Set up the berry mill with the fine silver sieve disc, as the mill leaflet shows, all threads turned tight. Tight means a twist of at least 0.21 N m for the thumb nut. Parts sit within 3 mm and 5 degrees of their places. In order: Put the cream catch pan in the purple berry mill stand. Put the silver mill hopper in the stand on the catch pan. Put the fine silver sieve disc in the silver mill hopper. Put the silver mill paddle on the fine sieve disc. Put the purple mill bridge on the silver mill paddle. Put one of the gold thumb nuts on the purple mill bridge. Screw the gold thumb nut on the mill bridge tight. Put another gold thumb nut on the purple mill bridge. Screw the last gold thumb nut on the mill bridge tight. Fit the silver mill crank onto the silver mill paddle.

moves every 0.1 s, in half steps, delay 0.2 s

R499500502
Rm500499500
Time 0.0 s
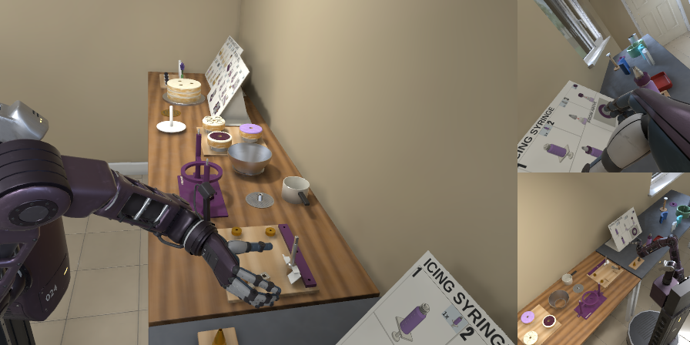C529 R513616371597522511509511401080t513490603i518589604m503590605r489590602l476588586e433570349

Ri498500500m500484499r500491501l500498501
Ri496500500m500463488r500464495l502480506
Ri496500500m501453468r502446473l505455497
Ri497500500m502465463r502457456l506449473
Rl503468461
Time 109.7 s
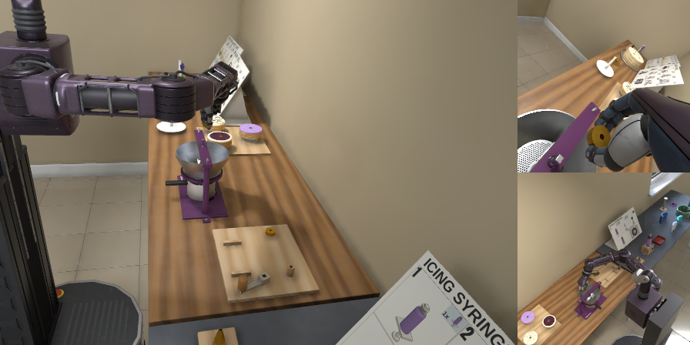C529 R470619530499600499467501594023t513520604i520556605m505556605r492536547l481535543e459573450

R482542532500488500500t501512497
R493530510i499494498
Rt501510497i499495498
Rt501508498i499496499m500495498
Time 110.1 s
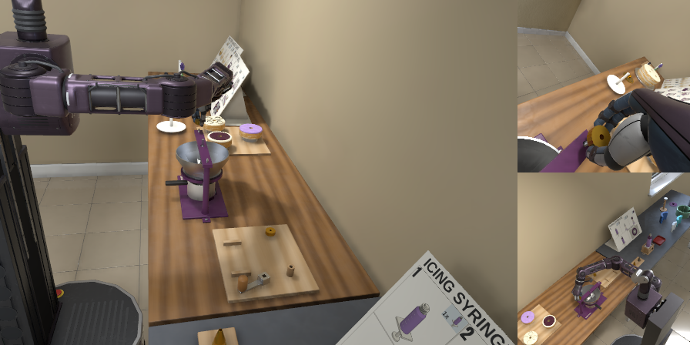C529 R462625547498600498449500586022t512521605i520555605m505556605r492536547l481535543e457579466

hold
R497500501501500498500
R496504499503500497500m500496499
R494510498503500497500
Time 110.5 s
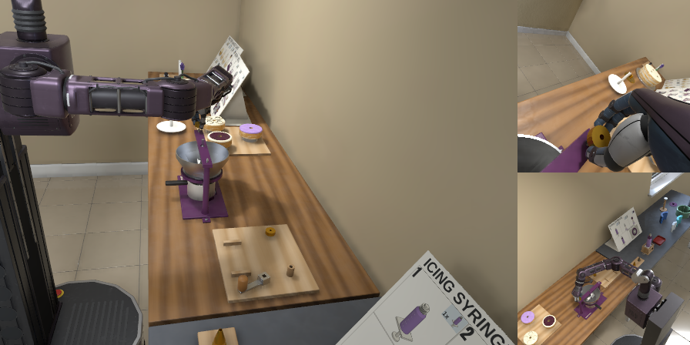C529 R461627547498600498448500586023t513520604i520555605m505556605r492536547l481535543e457580467

R496512499503500497500
R498512499
R497508501
R497502501500506500500
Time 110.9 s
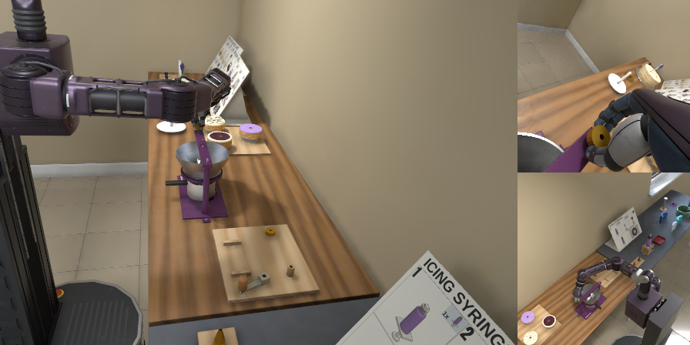C529 R461629547500600500448500586023t513520604i520555605m505556606r492536547l481535543e457581465

R497500501498540499500e506472481
R499500502498574499500
R499500502500582500500e500416479
R497500501502578501500t501510498m500495498
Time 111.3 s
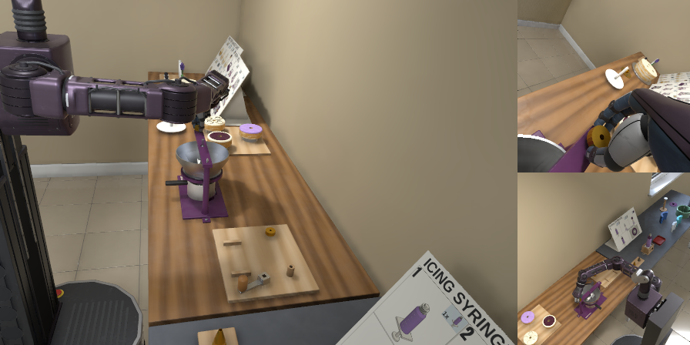C529 R461630547501600500460500592023t513520604i520555605m505556606r492536547l481535543e458579463

R498500499500574500500t501511498i499495499m500494498e491440508
R497502501499576502500t502513497i499494498e499496504
R499500502499586502500t503512497e501520509
R499500502502586501500m499493497
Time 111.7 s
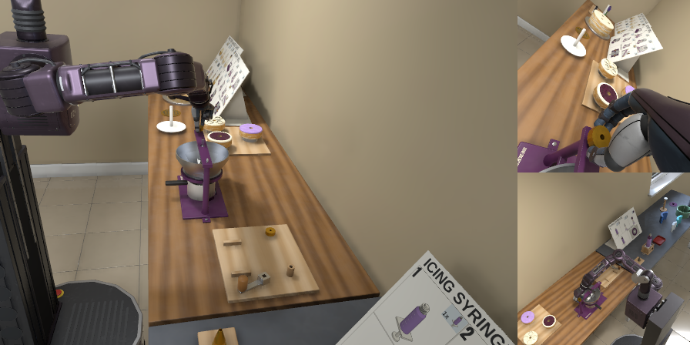C529 R461630547501600499516500599022t512521604i520555605m506557606r492536547l481535543e457563462

R499498502501556498500
R499498502501520498500
Rt502510498i499495499m500494498
Rt502509498i499497499m500496499
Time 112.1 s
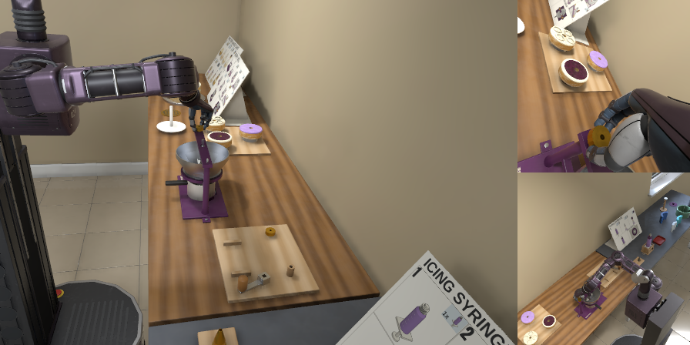C529 R462630547500600500564500577022t513521604i520555605m505556605r492536547l481535543e457566465

hold
Rt501508498
R497500501t500504500i500498500m500498500
Rt500499500i501500500m500500499
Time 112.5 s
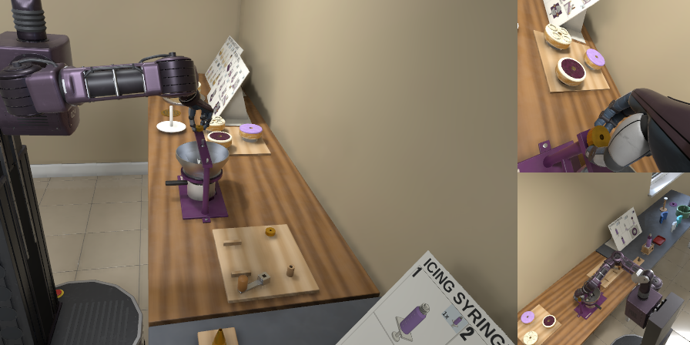C529 R462630547501600500565499576023t513520604i520555605m505556605r492536547l481535543e457566465

Rt500498500i500502500m500502500
Rt500496500i500504500m500504500
Rt500489500i500513500m500513500r500499502l500499502
Rt500489500i500513500m500513500
Rt500493500r500498505l501499505
Rr500499504
Rr500499502l501500502
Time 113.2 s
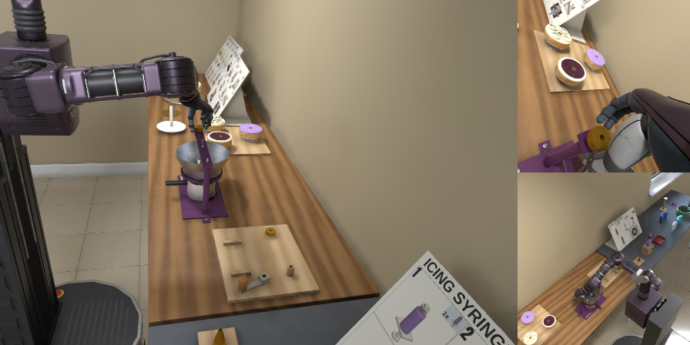C529 R462630548501600500565499576044t513510605i520567605m505567605r492536548l481534544e457566465

Rr500500502l500500501
R503496509l500500501
R511494526
R510494535r500500502l500500501
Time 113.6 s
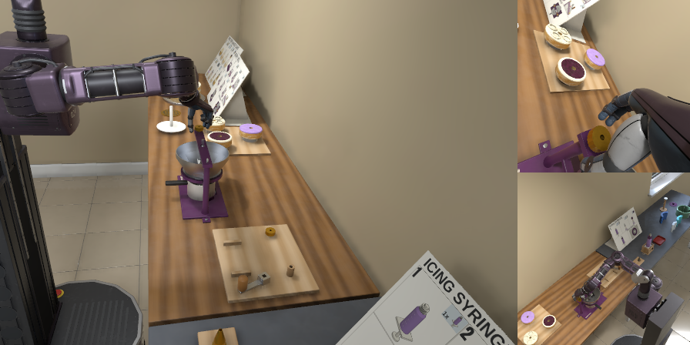C529 R462630548501600500565499576050t513508605i520570605m505571605r492534552l482533547e457566465

R505496531l500500501
R506498527l500500501
R511498524t500508500
R517498518t499511500e499518510
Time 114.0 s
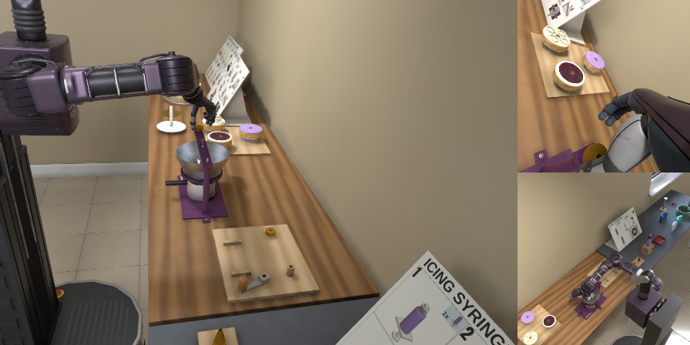C529 R463629553500600500565500576057t512501604i520570605m505571605r492534555l482533549e455567470

R524500510t497512500e502522501
R526502498t495511500e503514497
R525500487t493507500e505506491
R517500480t492502500
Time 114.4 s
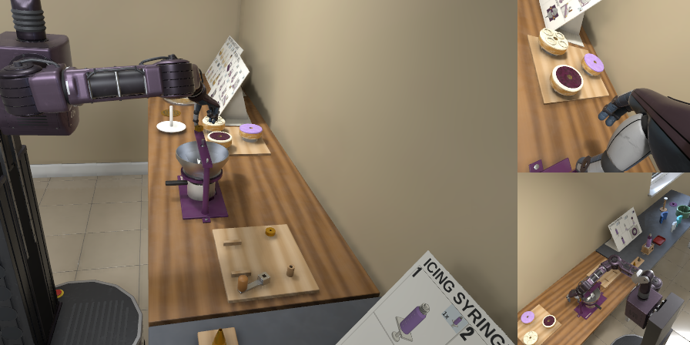C529 R466629557500600500566500576051t518507604i520570605m505571605r492534555l482533549e455570473

R507500477500500500500t494498500
R496500478t497496500
R488500479t499494500
R480500483t500492500
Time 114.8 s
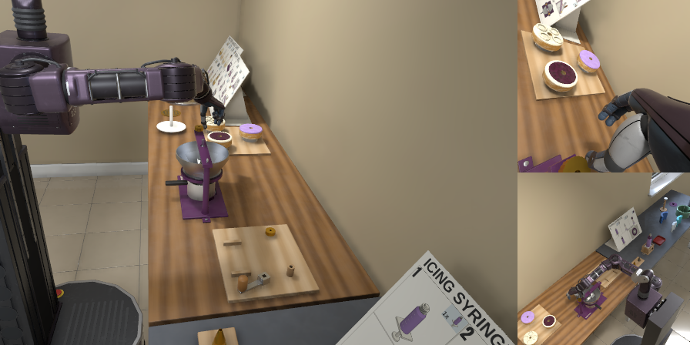C529 R470629554500600500566500575042t510516604i520570605m505571605r492534555l482533549e456571469

R474500490t502489500
R472500502t505488501
R473500513t507490501
R479500521t509494501
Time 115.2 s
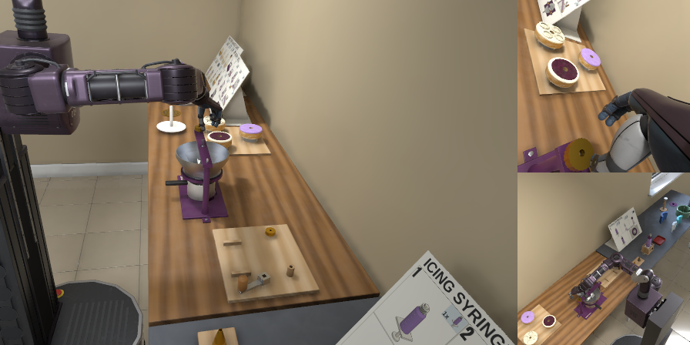C529 R468629550500600500566500575044t506513604i520570605m505571605r492534555l482533549e457570466

R486500525t511500501
R496500526t510505501
R507498525t507508500
R516498517t502509500
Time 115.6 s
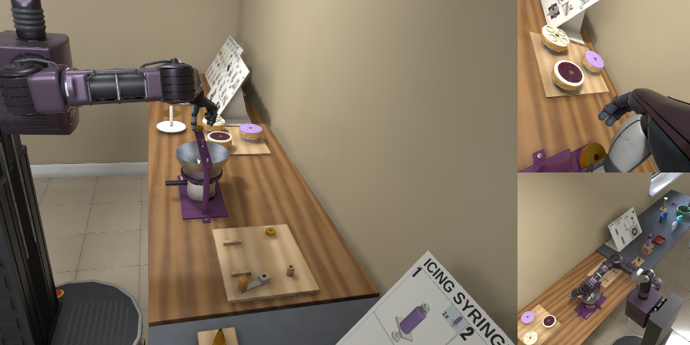C529 R464629553500600500565500576059t511499604i520570605m505571605r492534555l482533549e456571469

R520500508t499508500
R521500498t497506500
R520500489t494504500
R516500482t493501500
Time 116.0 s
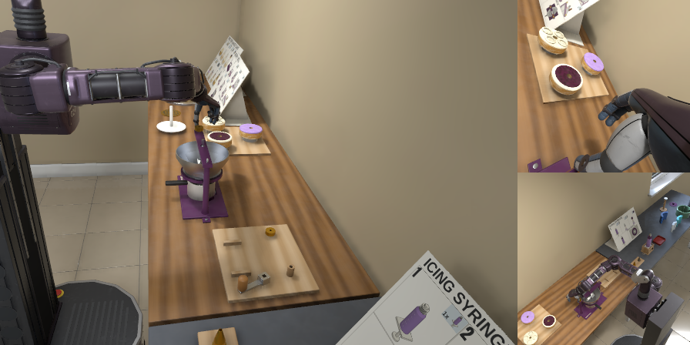C529 R466629557500600500566500575052t520506604i520570605m505571605r492534555l482533549e455571472

R510502476t491499500e505490478
R499502475t489495500e505492476
R489502476t489491500e505496476
R479502481t492487501
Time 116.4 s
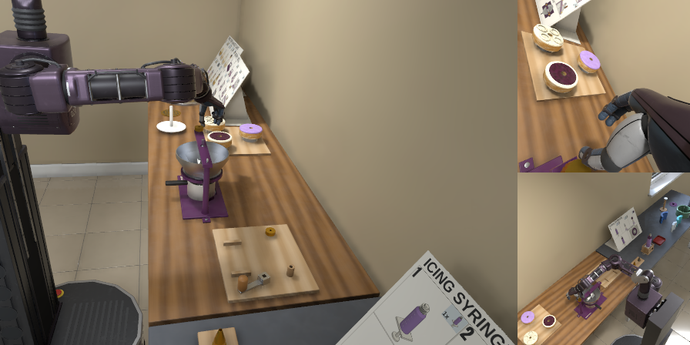C529 R470629554500600500566500575041t519517604i520570605m505571605r492534555l482533549e456571470

R473502487t496485501
R471502499t502486501
R474502511t505489500
R480500519t507495500
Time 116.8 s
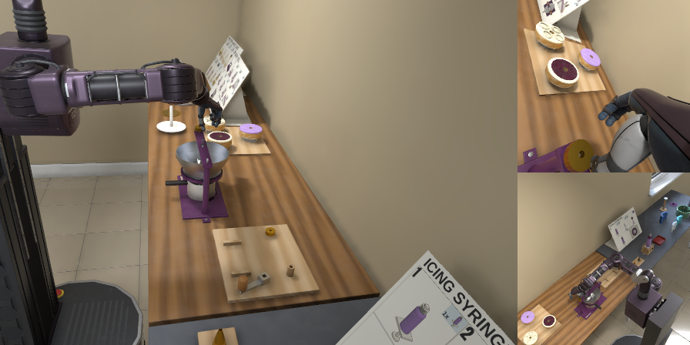C529 R468629550501600500566500575046t505512604i520570605m505571605r492534555l482533549e457570466

R489500524t508500500
R499500525t508504501
R507498525t507507501
R515500519t503510500
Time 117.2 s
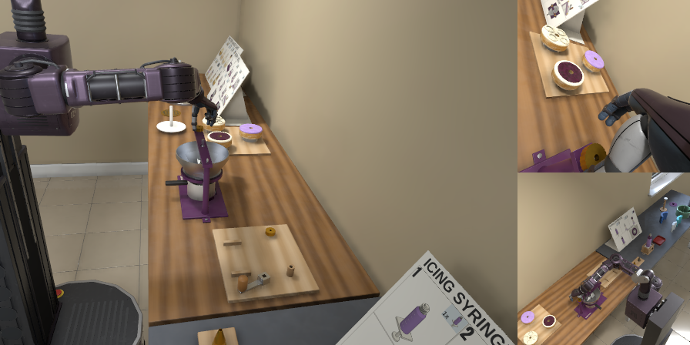C529 R464630553500600500566500576060t508498604i520570605m505571605r492534555l482533549e456571469

R522500511t500512500
R523500499t497511500
R523500488t494509500
R519500481t492506500
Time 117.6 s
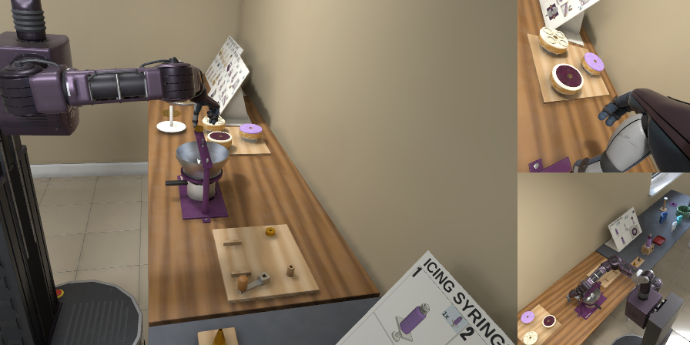C529 R466630557500600500566500575055t519503604i520570605m505571605r492534555l482533549e455571472

R512500474t490502500
R500502473t490497500
R489502476t491493500
R487502481t494489501
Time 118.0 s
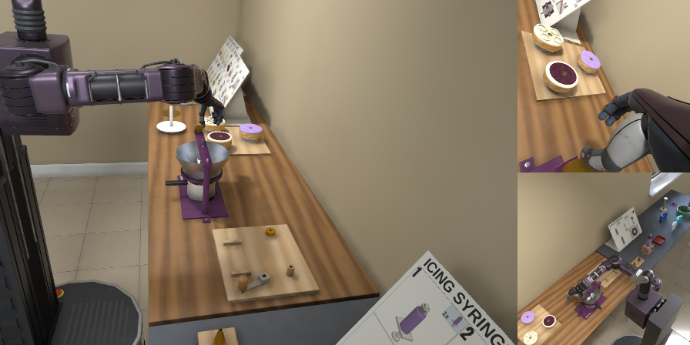C529 R470629554500600500566500575040t517517604i520570605m505571605r492534555l482533549e456572470

Rt498486501
Rt501486501
Rt503490500
Rt505494500
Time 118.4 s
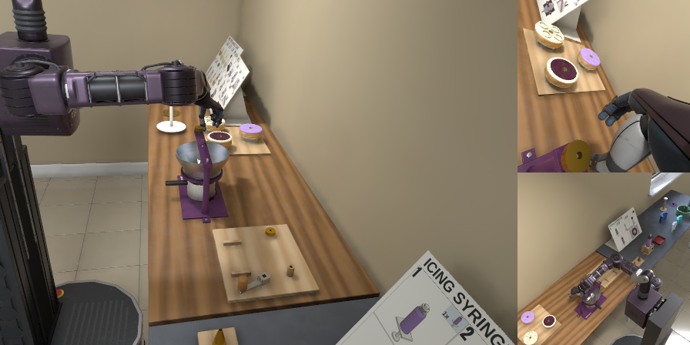C529 R469629551500600500566500575045t506512604i520570605m505571605r492534555l482533549e457571466

R491500501t506497500e499492504
R481498500t507499501
R476498503t507502501
R476498509t508503501
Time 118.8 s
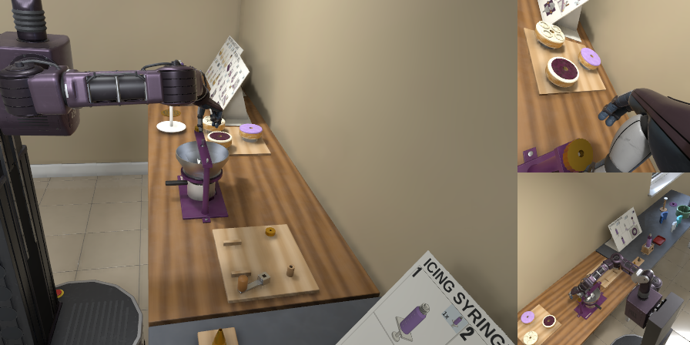C529 R469630550500600500566500576055t508502604i520570605m505571605r492534555l482533549e457571466

R481500519t506506501
R488500526t506508501
R499500525t503510500
R510500522t501509500
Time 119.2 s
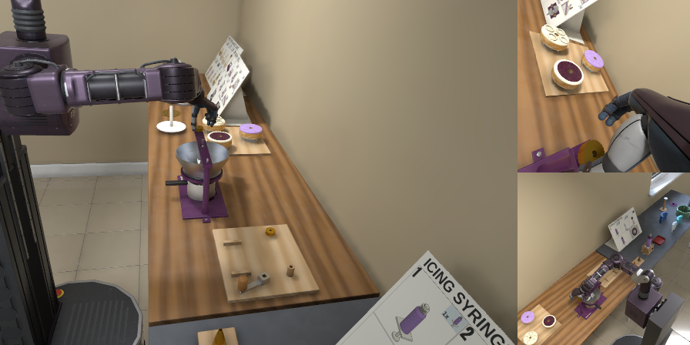C529 R465629551500600500565500576057t513500604i520570605m505571605r492534555l482533549e456570468

R516500515t498508500
R521500506t496505500
R521498498t495502500
R520498489t493501500
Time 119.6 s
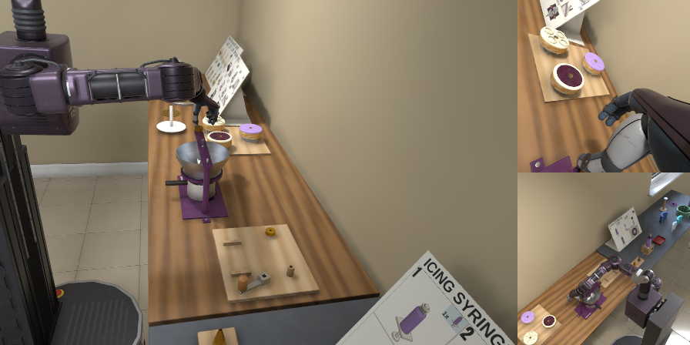C529 R466630557500600500566500575049t518509605i520570605m505571605r492534555l482533549e455571472

R516500482t491499499
R510500476t491497499
R498500474t491494499
R489500476t494491500
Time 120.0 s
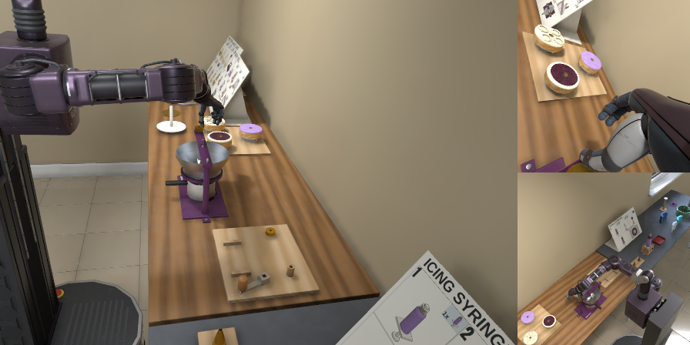C529 R470630556500600500566500575043t517515604i520570605m505571605r492534555l482533549e456572471

R481500481t497488500
R474502490t501487501e500490492
R473500500t504488501
R472500510t506491501
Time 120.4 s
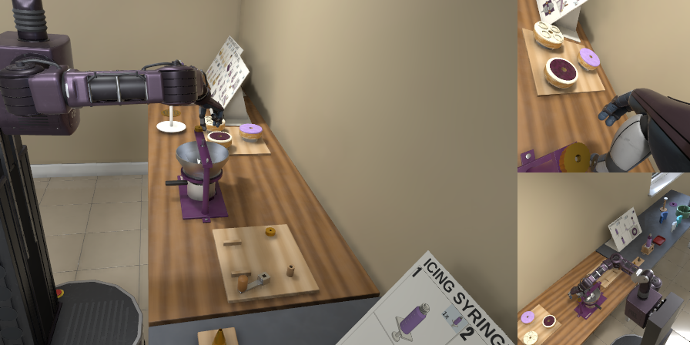C529 R469629551501600500566500575044t506514603i520570605m505571605r492534555l482533549e457571467

R480500519t508497501
R489500524t508502501
R499500525t506506501
R508500521t504509500
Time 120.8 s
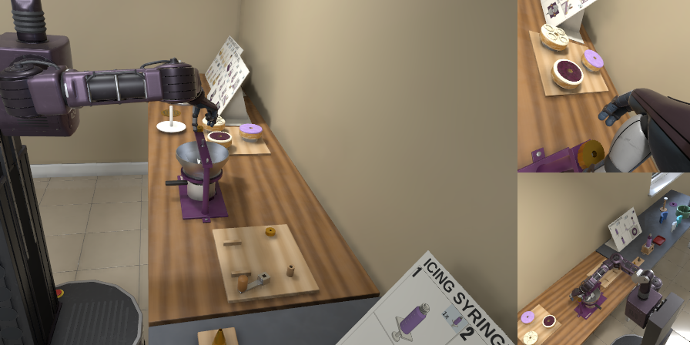C529 R464630552500600500566500576059t509499604i520570605m505571605r492534555l482533549e456570468

R514500517t501511500
R520500508t498511500
R523500499t496509500
R524500489t493509500
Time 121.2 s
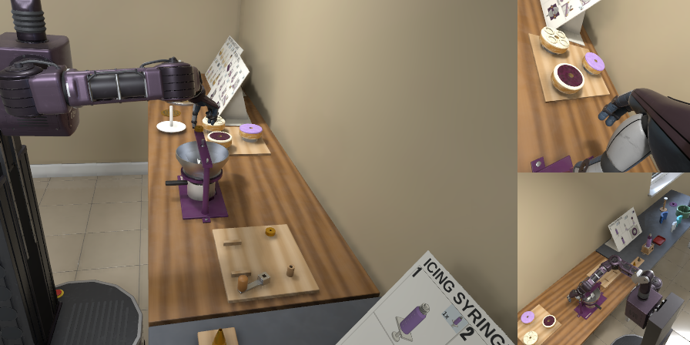C529 R465630556500600500566500575055t518502604i520570605m505571605r492534555l482533549e455571472

R519500481
R512502474t490502500
R500502473t490497500
R489502476t492493500
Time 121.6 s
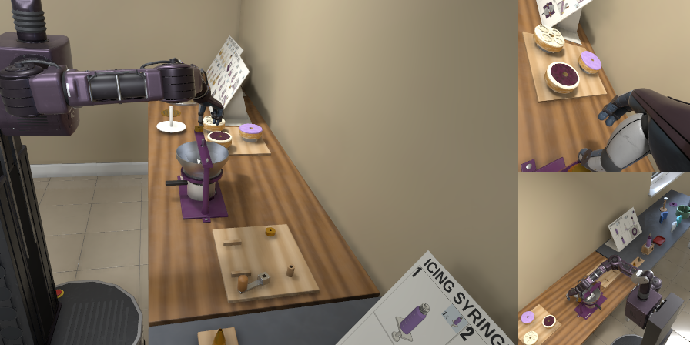C529 R469630556500600500566500575043t518515604i520570605m505571605r492534555l482533549e456572471

R481500481t494490500
R474500490t498487501
R471502499t502487501
R472500510t506488501
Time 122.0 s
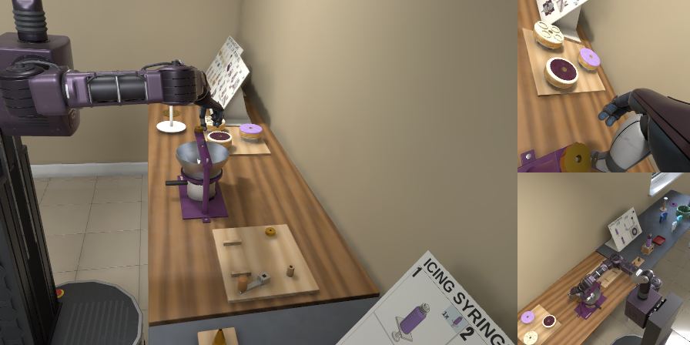C529 R469630551501600500566500575040t506517603i520570605m505571605r492534555l482533549e457571467

R478500518t510492501e495492517
R486500525t512498501e494494521
R496500526t512503501
R507500525t510508501
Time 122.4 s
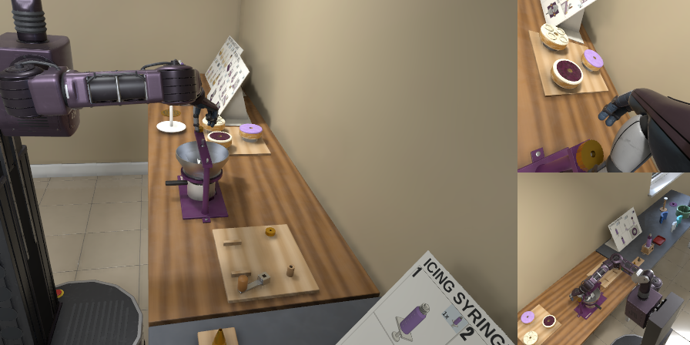C529 R465630552500600500566500576058t504500603i520570605m505571605r492534555l482533549e456571468

R515500519t505510500
R520502508t500510500
R521500498t497508500
R520500489t495506500
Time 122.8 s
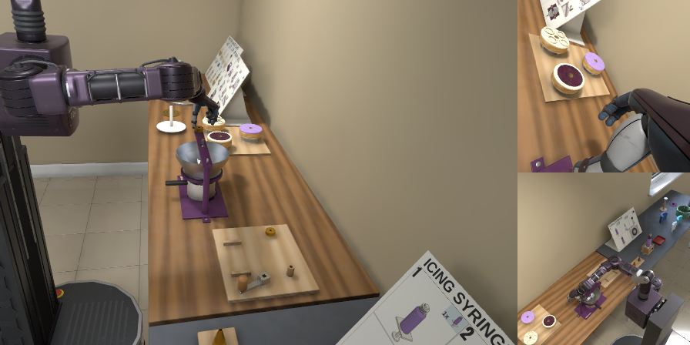C529 R465630556500600500566500576057t518501604i520570605m505571605r492534555l482533549e455571472

R516500482t493504500
R510500476t492501500
R500500473t490497500
R489502474t490492501
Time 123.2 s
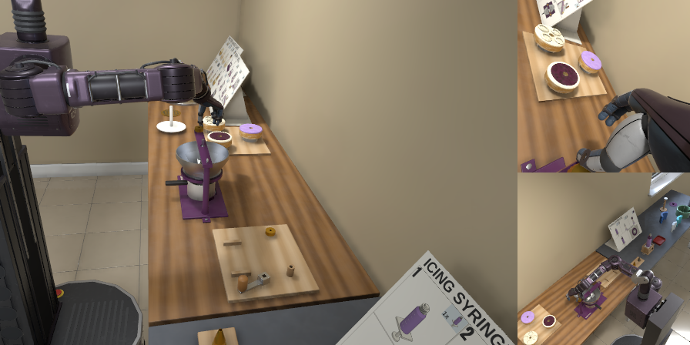C529 R469630556500600500566500575044t521514604i520570605m505571605r492534555l482533549e456572471

R485502481t491488501
Rt495485501
Rt500486500
Rt503489500
